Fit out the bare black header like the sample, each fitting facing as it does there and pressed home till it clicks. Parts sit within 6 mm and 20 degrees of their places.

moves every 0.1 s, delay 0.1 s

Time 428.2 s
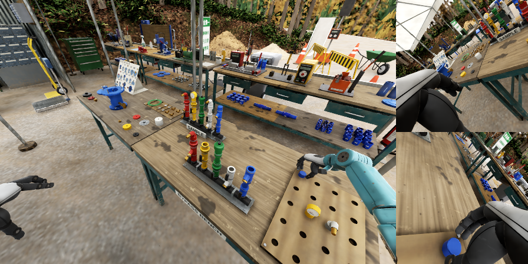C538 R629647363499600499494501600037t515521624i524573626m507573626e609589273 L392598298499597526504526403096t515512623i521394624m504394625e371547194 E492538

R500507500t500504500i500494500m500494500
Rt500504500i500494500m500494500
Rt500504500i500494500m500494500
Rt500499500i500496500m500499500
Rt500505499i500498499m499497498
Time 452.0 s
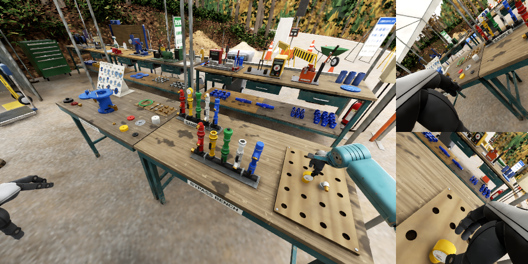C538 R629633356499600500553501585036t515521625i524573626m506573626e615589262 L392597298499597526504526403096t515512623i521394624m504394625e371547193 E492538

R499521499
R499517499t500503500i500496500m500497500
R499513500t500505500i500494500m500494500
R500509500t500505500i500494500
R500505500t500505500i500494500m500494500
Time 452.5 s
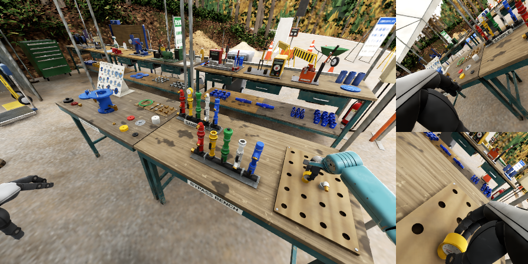C538 R629642356499600500553501585031t515524625i524569626m506570626e612592262 L392597298499597526504526403096t515512623i521394624m504394625e371547194 E492538

Rt500505500i500494500m500494500
Rt500505500i500494500m500494500
Rt500502500i500494500m500494500
Rt500504499i499498499m500498499
Rt501509497i499496498m500497498
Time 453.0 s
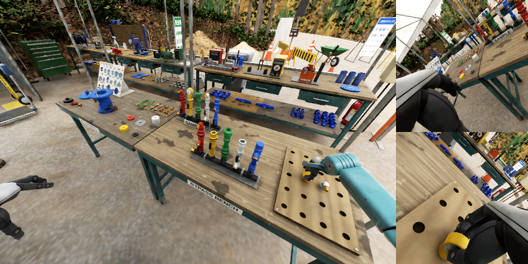C538 R629643356499600500553500585019t515528625i524562626m506562626e612592262 L392597298499597526504526403096t515512623i521394624m504394625e371547193 E492538

Rt501515496i499495498m500495497
Rt501514496i499494498
Rt501514496i499493498m499493497
R499491501
R497474502
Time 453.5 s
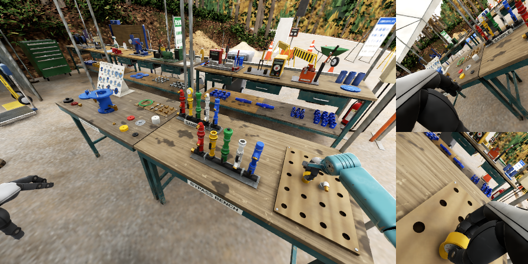C538 R629643356499600500553501585017t515530624i524562626m507562625e612592262 L392597298499597526504526403096t515512623i521394624m504394625e371547193 E492538

R489462507
R475460514
R463464520
R457468523
R456471524
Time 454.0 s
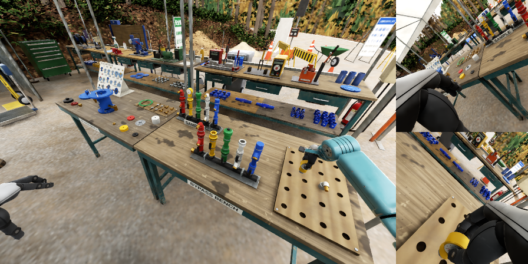C538 R619627361499600500553500585017t515530624i524562626m506562625e611590268 L392597298499597526504526403096t515512623i521394624m504394625e371547194 E492538

R454473524
R453474523
R452475523
R452476523
R452477523
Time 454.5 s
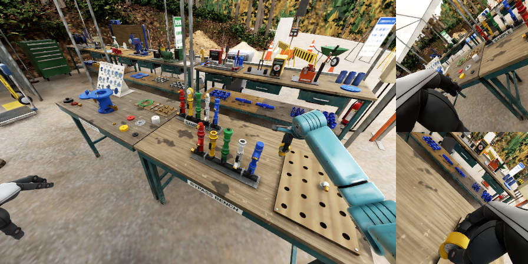C538 R597614372500600500553501585017t515530624i524562626m506562625e599588285 L392597298499597526504526403096t515512623i521394624m504394625e371547193 E492538

R451478522
R451478522
R450479521
R450479520
R449480519501500500500
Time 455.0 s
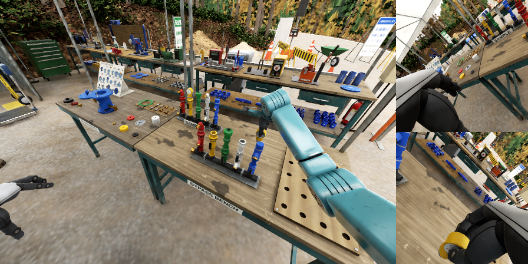C538 R569601385499600499553501585017t515530624i524562626m506562625e581581301 L392597298499597526504526403096t515512623i521394624m504394625e371547193 E492538

R448480518
R447482516
R447482514
R446484510
R445486505
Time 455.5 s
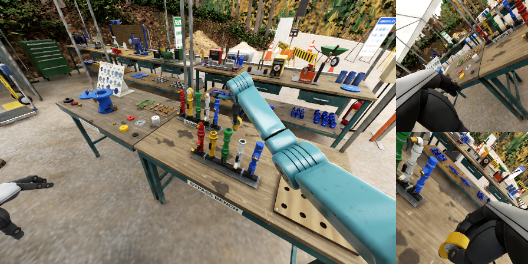C538 R542591394500600500553500585017t515530624i524562626m506562625e559568311 L392597298499597526504526403096t515512623i521394624m504394625e371547193 E492538

R450491496
R461497485
R477501483e494508497
R491502490
hold
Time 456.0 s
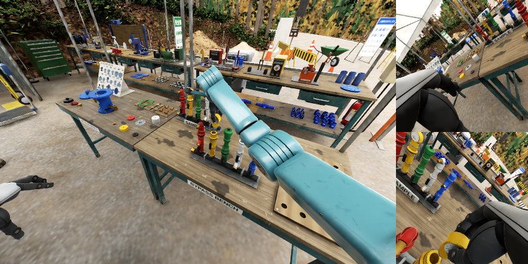C538 R519587391500600500553500585017t515530624i524562626m506562625e545563311 L392598298499597526504526403096t515512623i521394624m504394625e371547194 E492538

R500501500
hold
R500500500
R500505500
R499511500
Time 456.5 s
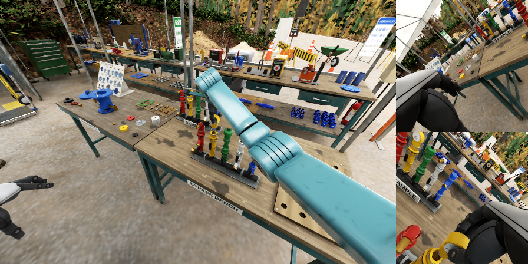C538 R519587390499600500553500585017t515530624i524562626m506562625e545563311 L392598298499597526504526403096t515512623i521394624m504394625e371547194 E492538

R499513500
R499511500
R500509500
R500508500
R500505500
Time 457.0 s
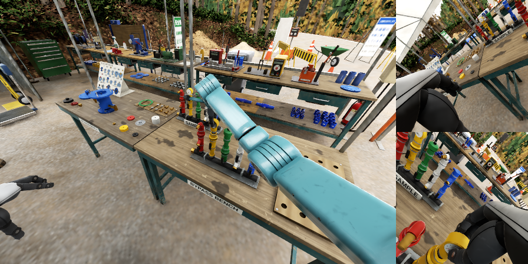C538 R518593390499600500553500585017t515530624i524562626m506562625e545566310 L392598298499597526504526403096t515512623i521394624m504394625e371547194 E492538

R500502500
hold
hold
R500503500t500507498i499496499m500497499
R500505500t501500500i500499500m500499500
R500505500t500499500i500501500m500501500
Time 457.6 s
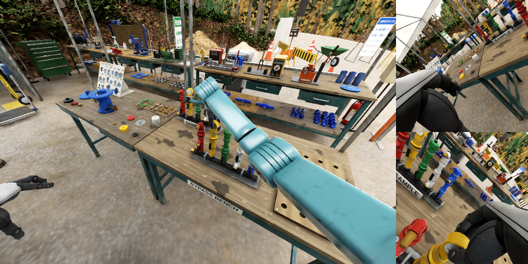C538 R518595390499600500553500585017t515530624i524562626m506562625e545567310 L392598298499597526504526403096t515512623i521394624m504394625e371547194 E492538

Rt500499500i500502500m500502500
R500499500t500499500i500503500m500503500
R500495500t500498500i500503500m500503500
R500483500t500494500i500507500m500507500
R499474498
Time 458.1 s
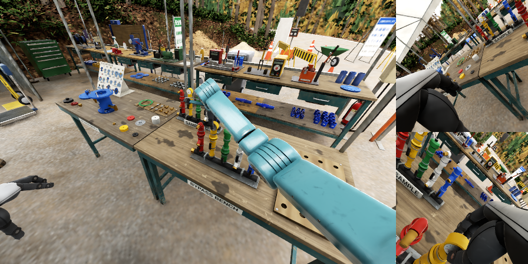C538 R518595390500600500553500585023t515527625i524565626m506565626e545567310 L392598298499597526504526403096t515512623i521394624m504394625e371547194 E492538

R493479489t500497500
R489493481
R491506485
R497512493
R499513498
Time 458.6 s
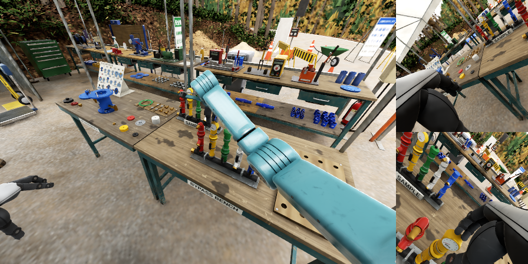C538 R515588385499600501553500585034t515522625i524571626m506571626e544568310 L392598298499597526504526403096t515512623i521394624m504394625e371547194 E492538

R500517498
R500519498
R500521497m501500500
Ri499500500
hold
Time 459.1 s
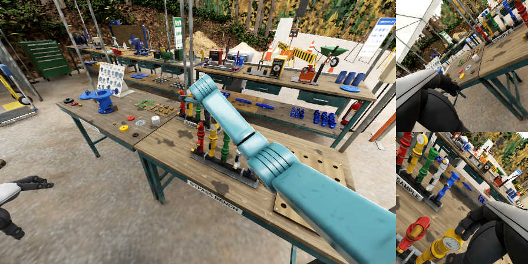C538 R515589385500600505553496585034t515522625i524572625m506572625e545570310 L392598298499597526504526403096t515512623i521394624m504394625e371547194 E492538

hold
Rm501499501
Ri499499501
R501514499m501499502
R501502502
R505496508
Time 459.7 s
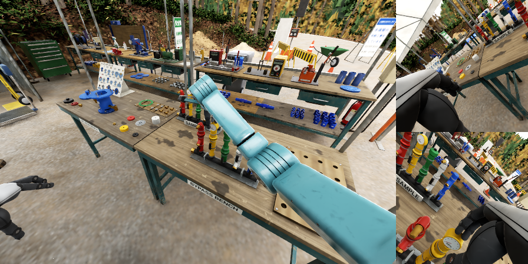C538 R515589385500600504553496585035t515522625i524572625m507572625e545570309 L392598298499597526504526403096t515512623i521394624m504394625e371547194 E492538

R510495516
R511502517
R506515510i501500500m499500499
R502522503t500506500i501494500m499493499
R500519500
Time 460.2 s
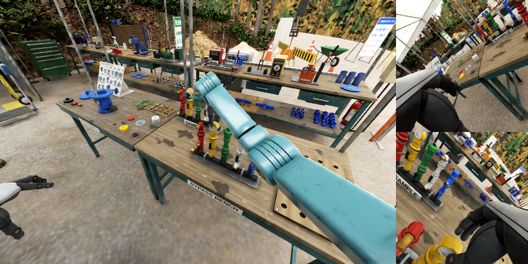C538 R518592390499600500553500585033t515523625i524571626m507571626e544565311 L392598298499597526504526403096t515512623i521394624m504394625e371547194 E492538

R500511500t500505500i500494500
R500505500t500505500i500494500m500495500
Rt500505500i500494500m500495500
Rt500500499m500500499
Rt500505499i499497499m500498499
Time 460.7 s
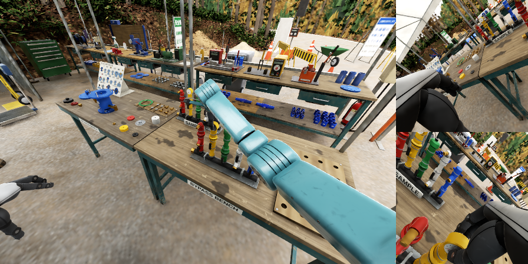C538 R518596390499600500553500585019t515529625i524562626m506563626e544568310 L392598298499597526504526403096t515512623i521394624m504394625e371547194 E492538

Rt501510497i499495498m500496498
Rt501514496i499494497m500494498
hold
R500499500i499492498m499493498
R500497500
R500496500
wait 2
